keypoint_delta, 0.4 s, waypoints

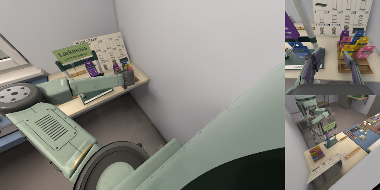R -197 449 550, -50 50 70, 81 0 58, 63. Base. Camera 591, 0 77 63, 100 0 0

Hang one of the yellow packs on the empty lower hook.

R544556554503499507507498503 B500500500
